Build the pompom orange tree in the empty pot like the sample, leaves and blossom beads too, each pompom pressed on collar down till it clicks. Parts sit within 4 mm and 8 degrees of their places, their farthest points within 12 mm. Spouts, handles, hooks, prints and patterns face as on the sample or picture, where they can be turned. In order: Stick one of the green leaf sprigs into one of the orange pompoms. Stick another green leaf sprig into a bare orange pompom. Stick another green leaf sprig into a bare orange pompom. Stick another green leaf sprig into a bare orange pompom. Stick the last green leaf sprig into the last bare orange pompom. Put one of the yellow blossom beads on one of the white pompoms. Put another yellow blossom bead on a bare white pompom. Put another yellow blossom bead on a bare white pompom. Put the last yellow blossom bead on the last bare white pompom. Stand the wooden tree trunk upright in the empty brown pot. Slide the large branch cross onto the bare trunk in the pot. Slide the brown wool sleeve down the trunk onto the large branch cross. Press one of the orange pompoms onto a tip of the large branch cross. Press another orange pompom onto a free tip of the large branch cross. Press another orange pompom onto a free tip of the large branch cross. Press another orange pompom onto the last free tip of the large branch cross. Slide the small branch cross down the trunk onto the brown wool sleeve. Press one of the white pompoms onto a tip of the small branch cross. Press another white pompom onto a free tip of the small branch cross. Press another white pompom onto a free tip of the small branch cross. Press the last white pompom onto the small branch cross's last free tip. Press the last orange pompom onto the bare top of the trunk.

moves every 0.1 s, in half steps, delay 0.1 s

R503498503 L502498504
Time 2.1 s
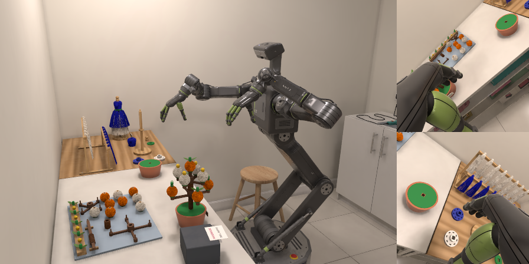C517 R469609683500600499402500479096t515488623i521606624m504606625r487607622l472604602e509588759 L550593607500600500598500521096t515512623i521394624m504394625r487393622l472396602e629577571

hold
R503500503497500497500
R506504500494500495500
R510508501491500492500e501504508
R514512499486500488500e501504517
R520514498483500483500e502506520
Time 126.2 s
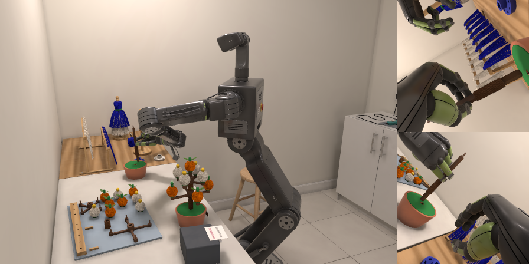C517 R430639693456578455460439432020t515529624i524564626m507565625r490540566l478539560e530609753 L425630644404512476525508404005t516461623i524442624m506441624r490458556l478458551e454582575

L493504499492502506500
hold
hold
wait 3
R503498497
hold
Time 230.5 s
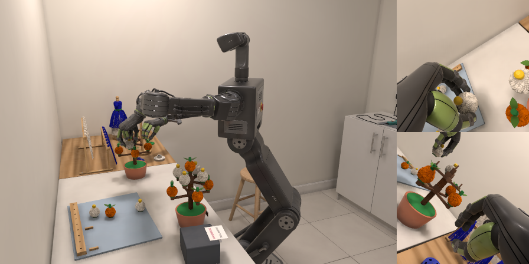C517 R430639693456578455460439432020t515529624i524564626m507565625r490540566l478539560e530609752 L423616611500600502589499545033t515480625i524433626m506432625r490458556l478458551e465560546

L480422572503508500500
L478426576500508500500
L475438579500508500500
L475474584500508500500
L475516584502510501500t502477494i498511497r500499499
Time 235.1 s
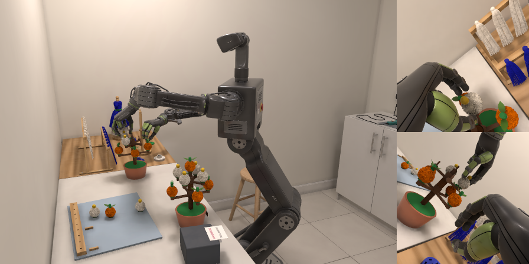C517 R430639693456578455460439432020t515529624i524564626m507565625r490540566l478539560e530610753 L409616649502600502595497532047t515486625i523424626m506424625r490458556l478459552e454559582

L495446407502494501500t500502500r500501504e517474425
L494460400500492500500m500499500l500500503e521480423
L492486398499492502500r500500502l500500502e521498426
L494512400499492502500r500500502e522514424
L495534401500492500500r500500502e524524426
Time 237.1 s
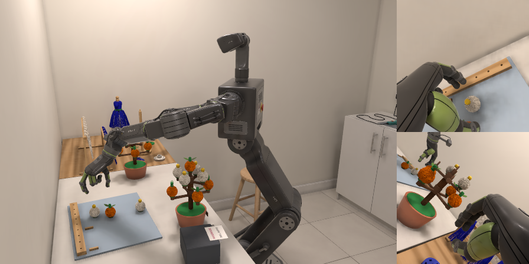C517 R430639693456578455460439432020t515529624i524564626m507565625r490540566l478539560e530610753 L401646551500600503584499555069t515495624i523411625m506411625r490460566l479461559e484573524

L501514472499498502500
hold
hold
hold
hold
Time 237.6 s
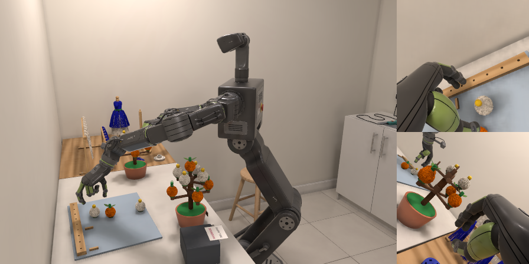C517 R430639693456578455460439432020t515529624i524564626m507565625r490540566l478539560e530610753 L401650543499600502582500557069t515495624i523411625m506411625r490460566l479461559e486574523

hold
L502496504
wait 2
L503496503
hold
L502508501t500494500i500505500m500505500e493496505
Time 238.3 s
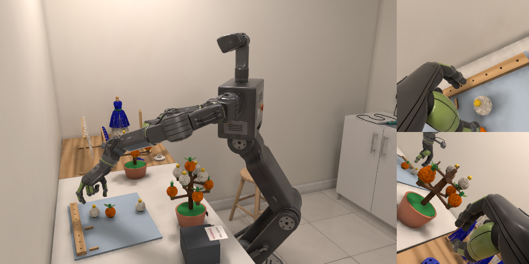C517 R430639693456578455460439432020t515529624i524564626m507565625r490540566l478539560e530610753 L401650544499600502582500557069t515495624i523411625m506411625r490460566l479461559e485574523

L499530502500498500500e484500513
L496546505t500494500m500505500
L498552506t500495500i500505500m500505500
L499546504t500496500i500505500m500505500
L499538504t500496500i500505500m500505500
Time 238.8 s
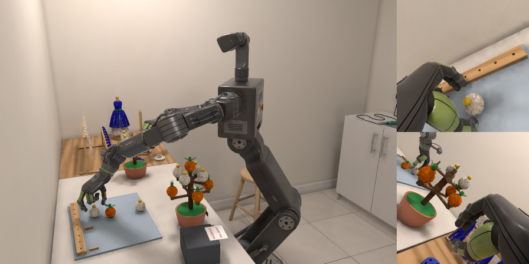C517 R430639693456578455460439432020t515529624i524564626m507565625r490540566l478539560e530610752 L400661544500600502582499557055t515488624i523418625m506418625r490460566l479461559e482576526

L499526504t500496500i500505500m500505500
Lt500496500i500505500m500505500
Lt500496500i500505500m500505500
Lt500496500i500505500m500505500
Lt500496500i500505500m500505500
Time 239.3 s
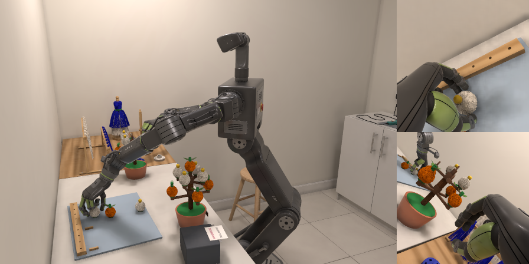C517 R430639693456578455460439432020t515529624i524564626m507565625r490540566l478539560e530610753 L399666545499600502582499557041t515482624i523426625m506426625r490460566l479461559e479578528

Lt500496500i500505500m500505500
Lt500496500i500505500m500505500
Lt500501500i500505500m500499500
Lt500496499i500502499m500502499
Lt501484497i499506498m500507497r500500498l500500498
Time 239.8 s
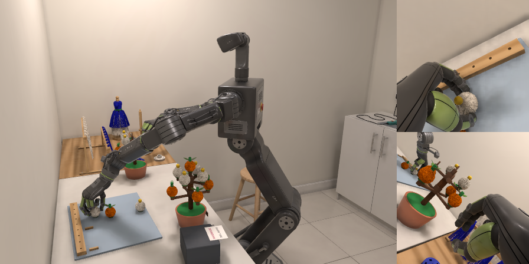C517 R430639693456578455460439432020t515529624i524564626m507565625r490540566l478539560e530610752 L399665545499600502582499557036t515481625i524432626m506429626r490460566l479461559e479578528

Lt502473493i499510497m500512496r500500497
L503488500t502479495i499509498m500510497l501500497
L503470500t501480495i499510498m500511497r500500497
L503456505502504501500r500500497l501499498
L507452514500516500500t501479495i499511497l500500498
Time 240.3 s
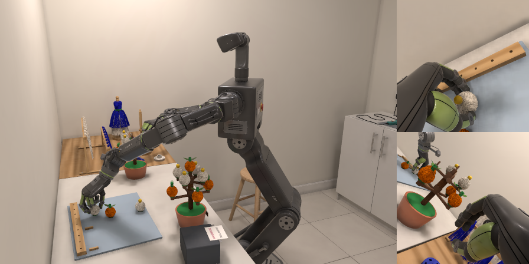C517 R430639693456578455460439432020t515529624i524564626m507565625r490540566l478539560e530610752 L399662545499600502582500557032t516478624i524432625m507430625r490460562l479461556e480577527

L511452530500526500500r500500497l500500498
L518454550500532500500t501478494m499512496l500500498
L523456562500536500500t502477494r500499497l500499498
L527458567500538500500i498511497l500499498e512486489
L525458569500538500500t502476493l500499498e511488491
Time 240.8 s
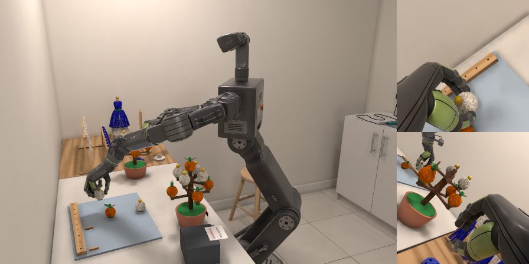C517 R430639693456578455460439432020t515529624i524564626m507565625r490540566l478539560e530609752 L404649558500600502596500530031t515478624i524432625m506431625r490459558l478460553e486573522

L524458568500538500500r500499499e508490494
L525458566501536498500t502475493m500513496l500499499e507492498
L525456566501536498500i499512497m500513495r500499499e503490500
L525456566500538500500e499490504
L525458566500538500500t502473492r499499499
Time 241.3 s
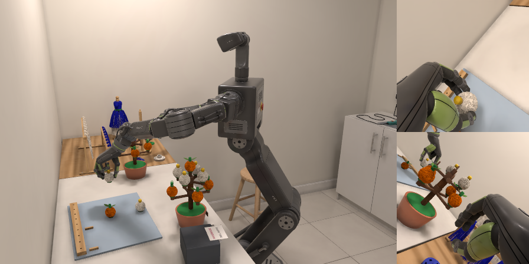C517 R430639693456578455460439432020t515529624i524564626m507565625r490540566l478539560e530609752 L409639574501600502600500499031t516478624i524432625m506431625r490458556l478458551e488571521

L525458569501538498500i498513496m499514495r499499499
L525456569501538498500t502472491
L524456568503536500500
L525458566503536500500
L527456567500538500500
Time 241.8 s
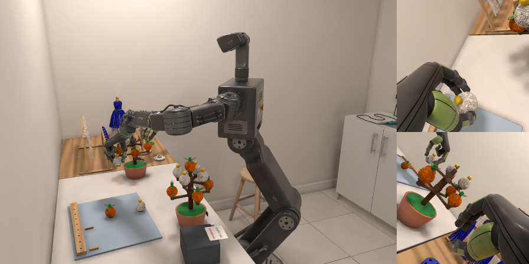C517 R430639693456578455460439432020t515529624i524564626m507565625r490540566l478539560e530610752 L416628592502600503593499464031t516478624i524433625m506431625r490457556l478458551e486569523

L527456567500538500500
L525458569501538498500e474476525
L525458566501536498500e474476525
L525458566503536500500
L525464569503538500500
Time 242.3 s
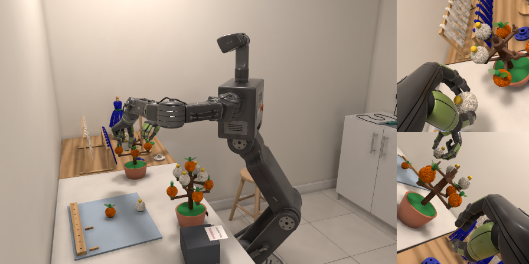C517 R430639693456578455460439432020t515529624i524564626m507565625r490540566l478539560e530609753 L423616611503600503573500431031t516478624i524433625m506431625r490457556l478458551e479563529

L527474570501538498500
L527480570500536500500
L528492572500536500500
L529504574501538498500e461494548
L527508570503534500500
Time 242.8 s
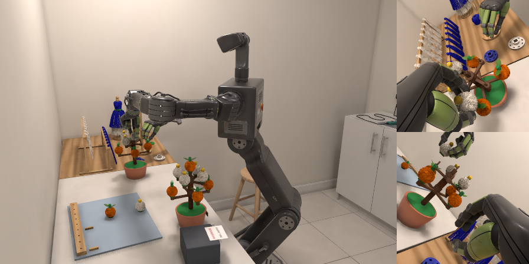C517 R430639693456578455460439432020t515529624i524564626m507565625r490540566l478539560e530610753 L430613630505600501544499410031t516478624i524433625m506431625r490457556l478458551e469561540

L522508558503528500500
L517506538501520498500
L510502516
hold
hold
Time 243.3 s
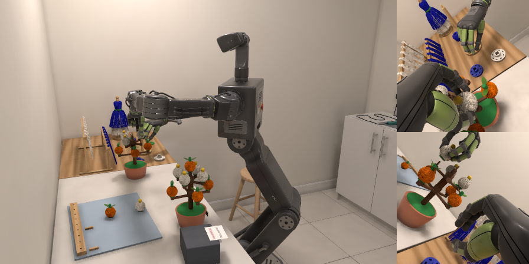C517 R430639693456578455460439432020t515529624i524564626m507565625r490540566l478539560e530609752 L433615639505600501530500405031t516478624i524433625m506431625r490457556l478458551e465562546

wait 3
L501498498
hold
L501498498
hold
hold
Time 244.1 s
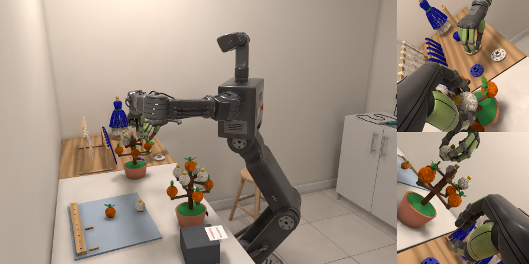C517 R430639693456578455460439432020t515529624i524564626m507565625r490540566l478539560e530609752 L433615639505600502531500405031t516478624i524433625m506431625r490457556l478458551e465562546

L500502497504500501500
L497508497506500502500
L497512497504500501500
L501512498
L504514501500500503500
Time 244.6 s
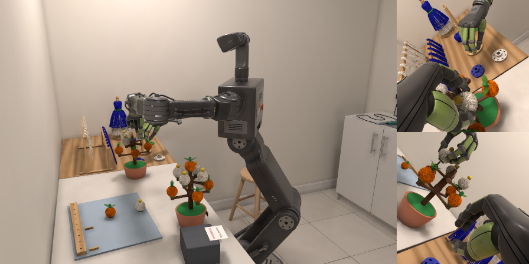C517 R430639693456578455460439432020t515529624i524564626m507565625r490540566l478539560e530609752 L432617639505600505531503405031t516478624i524433625m506431625r490457556l478458551e466564545

L507518504499500504500
L512520505496500505500
L512520505495500506500
L507520504e495498509
L504522501497500503500
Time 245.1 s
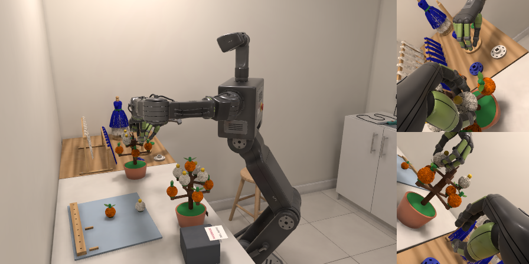C517 R430639693456578455460439432020t515529624i524564626m507565625r490540566l478539560e530609752 L433622640500600503530502405031t516478624i524433625m506431625r490457556l478458551e465565545

L501520498
L498516499
L495500496501500496500
L497488495502500494500
L498490496
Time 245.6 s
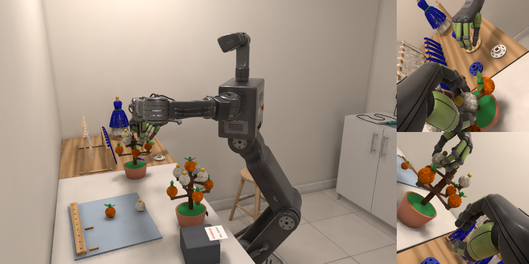C517 R430639693456578455460439432020t515529624i524564626m507565625r490540566l478539560e530610752 L433622640501600503530503405031t516479624i524433625m506432625r490457556l478458551e465564545

L500494497
hold
hold
hold
hold
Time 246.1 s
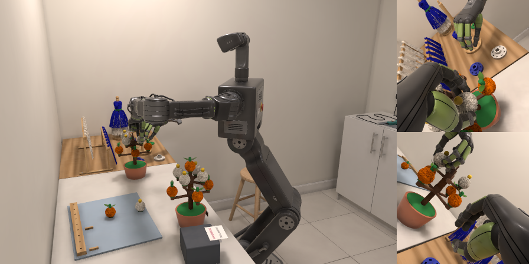C517 R430639693456578455460439432020t515529624i524564626m507565625r490540566l478539560e530610753 L433621639502600503530503405031t516478624i524433625m506431625r490457556l478458551e465564545

Lt500485497i499506499m500507498
Lt500499500i500501500m500501500
L503496500t500502500i500498500m500498500
L503492500t500504500i500496500m500496500
L503470497t500509500i500488500m500489500r500501502l500501501
L502446491t500517500i500480500m500481500r501503503l500500503
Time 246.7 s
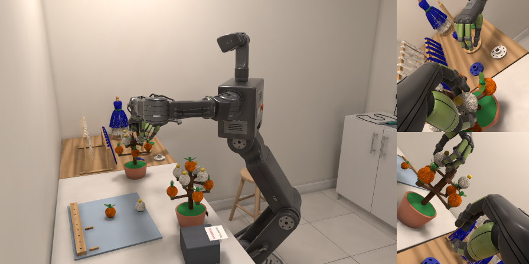C517 R430639693456578455460439432020t515529624i524564626m507565625r490540566l478539560e530610753 L433621639502600503530503405036t516481624i524431625m506429625r490457556l478458551e465564545

L506436463500502503500t500513500i500484500m500485500r500502506l500501503
L510444430499506502500t500507500r500501504l501502506
L512470405500506500500r500500503e550502438
L513498398498508499500r500500502l500500503
L510526398498508499500r500500502l500500502
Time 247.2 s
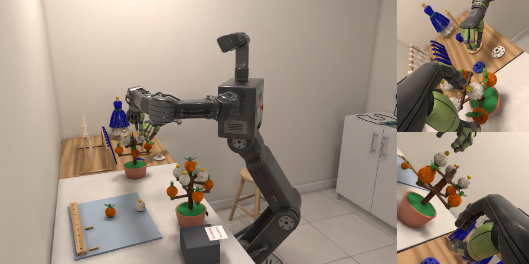C517 R430639693456578455460439432020t515529624i524564626m507565625r490540566l478539560e530610753 L434609623501600503527503404069t516496624i524412625m506411625r490460562l478461557e477563531

L511546404498508499500r500500502
L510556408497506500500r500500502
L511556410497506500500r500500502l501500501
L511556410497506500500r500500502
L511556410499508502500
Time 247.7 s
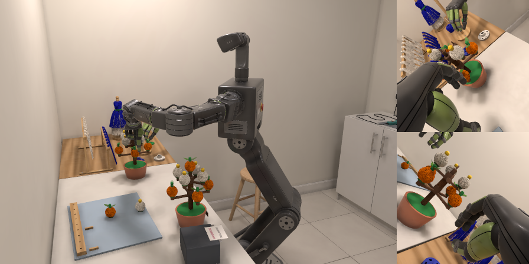C517 R430639693456578455460439432020t515529624i524564626m507565625r490540566l478539560e530610752 L437620600501600502521502402069t516496624i524412625m506411625r490460565l478461559e489570520

L513556411500508500500
L511556410498508499500
L510556411497508500500
L512556413497506500500
L512556413497506500500
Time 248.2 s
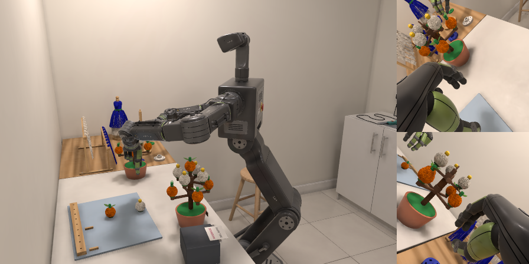C517 R430639693456578455460439432020t515529624i524564626m507565625r490540566l478539560e530610752 L439636576501600502514502401069t516496624i524412625m506411625r490460566l479461560e501573514

L512554415499508502500
L510544427
L508532444498504499500
L506518471498504499500
L502504494
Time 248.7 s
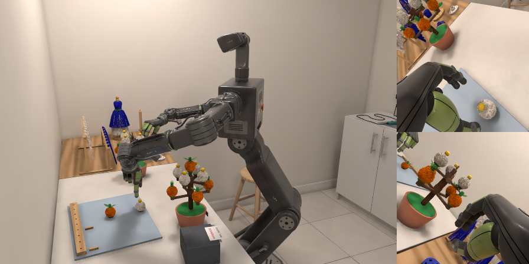C517 R430639693456578455460439432020t515529624i524564626m507565625r490540566l478539560e530610752 L441649555501600501510501400069t516496624i524412625m506411625r490460566l479461560e506574512

hold
hold
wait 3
L503496503
hold
hold
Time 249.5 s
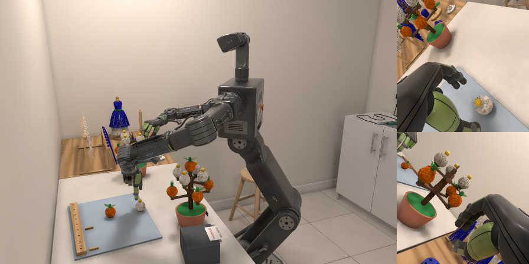C517 R430639693456578455460439432020t515529624i524564626m507565625r490540566l478539560e530610752 L441650554502600501508501400069t516496624i524412625m506411625r490460566l479461560e506574512

hold
L505522504t499495500i500505500m501505500
L508544506
L510552506i500505500m500505500
L510548506t500496500i500505500m500505500
L509542505t500496500i500505500m500505500
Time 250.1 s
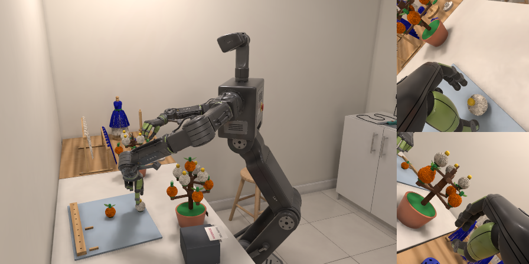C517 R430639693456578455460439432020t515529624i524564626m507565625r490540566l478539560e530610752 L442658555502600501508501400060t515492624i524416625m507416625r490460566l479461560e503575513

L506532502t500496500i500505500m500505500
L503516503t500496500i500505500m500505500
L504504501t500496500i500505500m500505500
Lt500496500i500505500m500505500
Lt500496500i500505500m500505500
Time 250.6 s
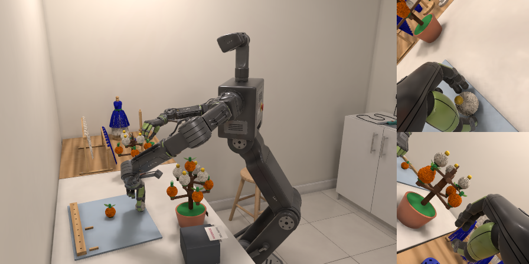C517 R430639693456578455460439432020t515529624i524564626m507565625r490540566l478539560e530610752 L443665556502600501509501400047t515486624i524424625m506424625r490460566l479461560e500576514

Lt500496500i500505500m500505500
Lt500495500i500505500m500505500
Lt500495500i500505500m500505500
L502496501t500500499i500506500m500501500
Lt501494499i499503499m500503499
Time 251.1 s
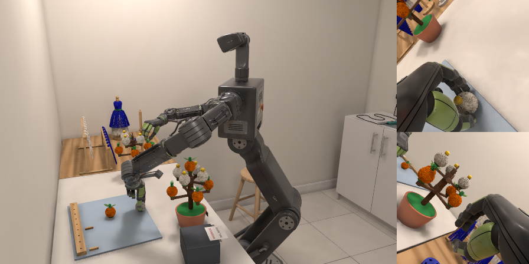C517 R430639693456578455460439432020t515529624i524564626m507565625r490540566l478539560e530610752 L443665556502600501509501400036t515482625i524432626m506430626r490460566l479461560e501576514

Lt502482496i499507498m500508497r500499498l500500498
Lt502476495i498508497m499510496r500500497
Lt502478495l501500497
L502494501i499510497m499511496r500500497
L502478501r500500497l501499498
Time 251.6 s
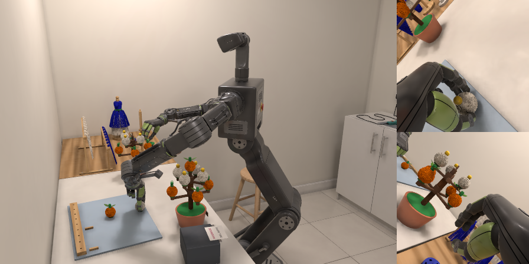C517 R430639693456578455460439432020t515529624i524564626m507565625r490540566l478539560e530610752 L443665556502600501509501400033t515480624i523432625m506431625r490460563l479461558e501576514

L502460504500498500500l500500498
L500444518500494500500r500500497l500500498
L496436536500492500500
L492430559500490500500r500499497l500499498
L489428577500488500500
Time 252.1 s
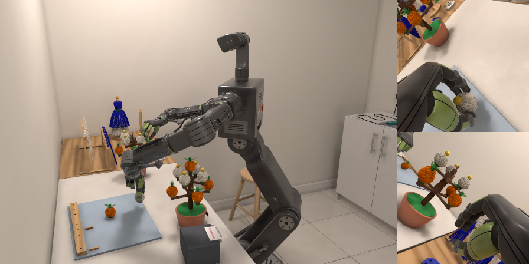C517 R430639693456578455460439432020t515529624i524564626m507565625r490540566l478539560e530610752 L443655559501600501512501401032t515480624i524433625m506431625r490460560l479460554e505574513

L488428585502486501500
L488428587502486501500t501479496r500499498l500499498
L488426585500486500500
L490426586501488498500
L490428586503488500500t501479495m500510497r499499499
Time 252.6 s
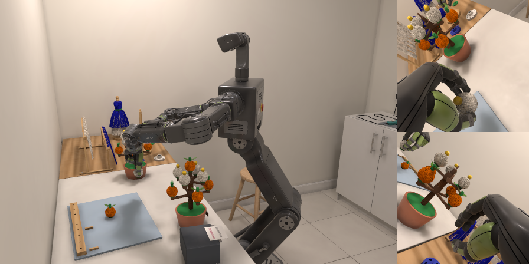C517 R430639693456578455460439432020t515529624i524564626m507565625r490540566l478539560e530610752 L439634583501600501525501403032t515480625i524433625m506431625r490458556l478459551e499573515

L488428585502486501500
L488426585502486501500
Re500500500 L490426586503486500500e443480536
L490428586501486498500e441470542
L490426586500488500500e438470547
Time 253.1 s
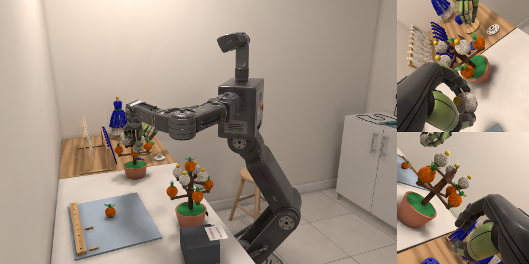C517 R430639693456578455460439432020t515529624i524564626m507565625r490540566l478539560e530610752 L435617603501600502535502406032t514480624i524433625m506431625r490458556l478458551e488571521

L491426584502488501500
L491428587503486500500
L490440592503484500500
L489454596502484501500
L489490596500484500500
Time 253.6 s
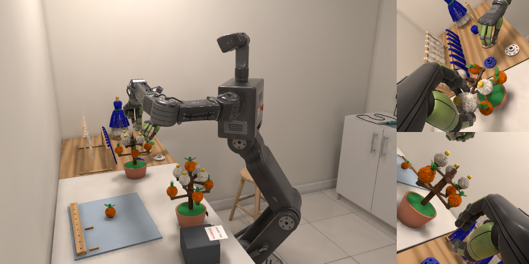C517 R430639693456578455460439432020t515529624i524564626m507565625r490540566l478539560e530610753 L432599627500600503547502412032t514480624i524433625m506431625r490458556l478458551e472563536

L489526596500484500500e451486579
L490560586502486501500t503478494i498510497m500512496r500499500e459504570
L491574572502486501500t504475493i498512497m500513495e465518562
L494570553502488501500t504472492i498513497m500514495e473524553
L495554540502492501500t503471491i498514496m499515494e481520541
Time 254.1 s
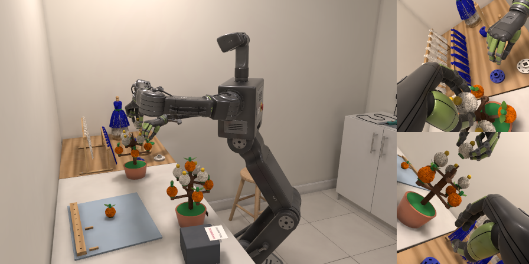C517 R430639693456578455460439432020t515529624i524564626m507565625r490540566l478539560e530609753 L428607650500600503559502419032t514479624i524433625m506431625r490457556l478458551e460561555

L500530521
Lt502479495i498510497m499511496
Lt502480495m500511496
hold
L501498498
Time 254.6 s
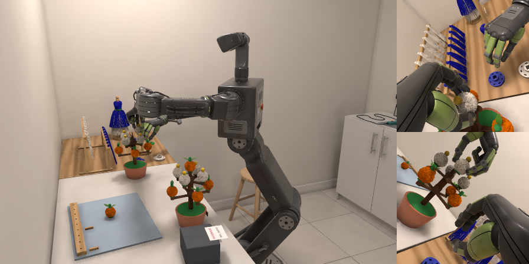C517 R430639693456578455460439432020t515529624i524564626m507565625r490540566l478539560e530609753 L428615656500600503561503421032t515479624i524433625m506431625r490457556l478458551e458563560

hold
L501498498
L500498497
hold
hold
hold
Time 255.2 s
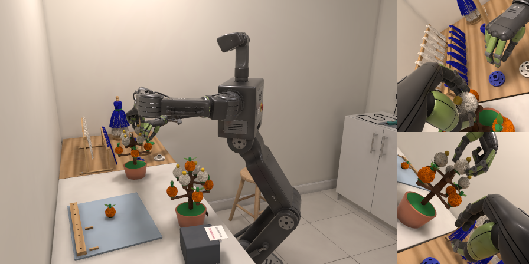C517 R430639693456578455460439432020t515529624i524564626m507565625r490540566l478539560e530609753 L427615656500600503561503421032t515479624i523433625m506431625r490457556l478458551e458563560

L500504497501500496500
L498510496502500491500
L500512497
L501512498500500497500
L504516501
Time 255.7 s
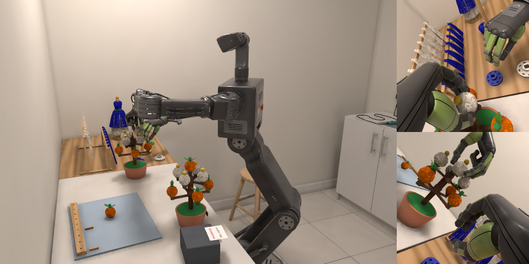C517 R430639693456578455460439432020t515529624i524564626m507565625r490540566l478539560e530609753 L427617655504600504561501421032t515479624i523433625m506431625r490457556l478458551e458565560

L507518504497500503500
L509520505496500505500
L509522505495500503500
L506522502496500502500
L503522500t501478495i499511497
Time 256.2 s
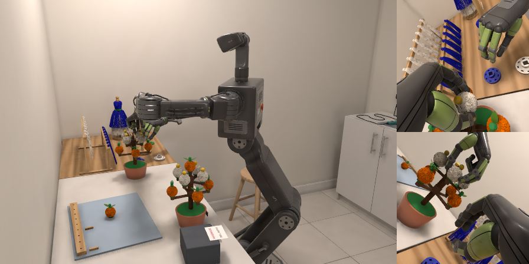C517 R430639693456578455460439432020t515529624i524564626m507565625r490540566l478539560e530609753 L428622657502600501561500421032t515479624i523433625m506431625r490457556l478458551e457567562

L501520496t501475494i499512497m500512496
L499516492t501473492i498514496m500514495
L496502489t501471492i498515496
L495490488501498498500
L497492492i498514496
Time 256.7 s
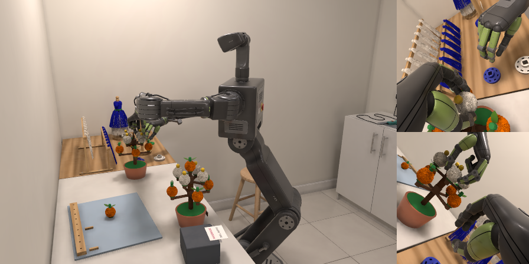C517 R430639693456578455460438432020t515529624i524564626m507565625r490540566l478539560e530609752 L428622657502600501561500421032t515479624i524433625m507431625r490457556l478458551e457567563

L501494496501500498500
Lt501479495i498510497m499511497
Lt501480495i498509497m499510497
hold
hold
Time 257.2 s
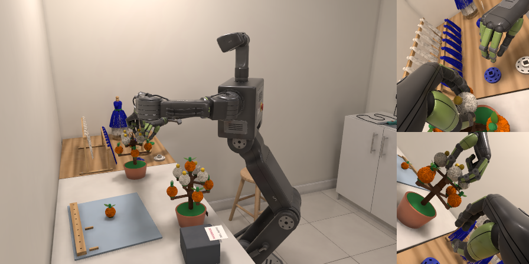C517 R430639693456578455460439432020t515529624i524564626m507565625r490540566l478539560e530609753 L428621656503600501562500421032t514479624i524433625m506431626r490457556l478458551e457567562

Lt501490498i499505499m500506498
L503498497t500501500i500501500m500501500
L503496497500498500500t500502500i500498500m500498500
L501492498t500503500i500496500m500495500
L501472498t500508500i500487500m500488500r500501502l500501501e502480501
L501448493t501516500i500480500m500481500r500500504l500501504
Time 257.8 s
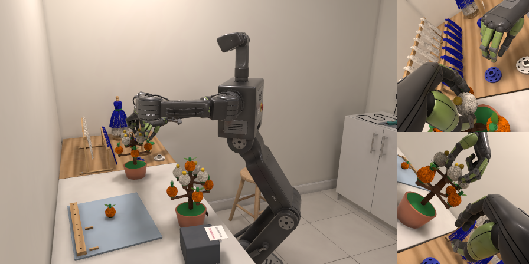C517 R430639693456578455460439432020t515529624i524564626m507565625r490540566l478539560e530609753 L428621656503600501562499422037t514482624i524431625m506429626r490457556l478458551e457567561

L499434470500492500500t501512500m500485500r500501503l500501503
L497432442500484500500i500491500r500502506l501501505
L493446415500478500500t500501500m500499500r500502505l500500503
L492462404500474500500r500501505l500500503
L492486398500472500500r500500502l500500502
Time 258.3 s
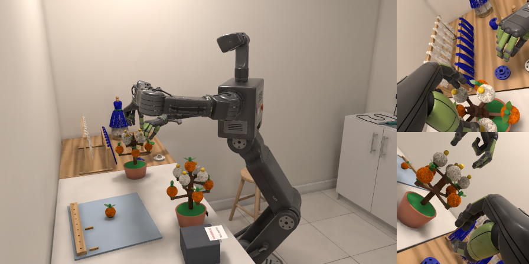C517 R430639693456578455460438432020t515529624i524564626m507565625r490540566l478539560e530609753 L426606645502600502570500429070t515496624i524411626m506411626r490460563l478460557e462560552

L490504397500470500500r500500502e542506436
L489524402498472499500e543514437
L493538407497472500500e542520444
L494546408497472500500l501501501e543522450
L493546410499474502500
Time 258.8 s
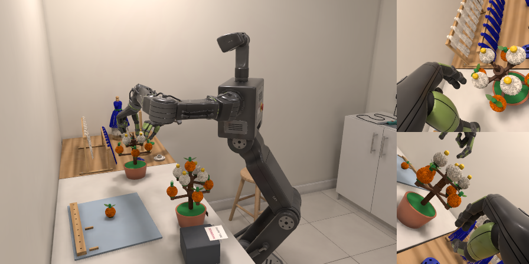C517 R430639693456578455460439432020t515529624i524564626m507565625r490540566l478539560e530610753 L424609618502600502587500450069t515496625i524411626m506411626r490460566l478460559e474563534

L493546410500474500500
L494548408500472500500
L494548408497472500500
L493548410497474500500
L493546410500474500500
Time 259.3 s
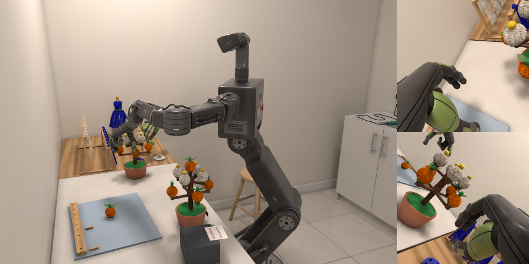C517 R430639693456578455460439432020t515529624i524564626m507565625r490540566l478539560e530610753 L421623594501600503596499474069t515496625i524411626m506411626r490460566l479461560e487570522

L494546408500474500500
L494546408499472502500
L493546410499472502500
L493546410499472502500
L494546411500474500500
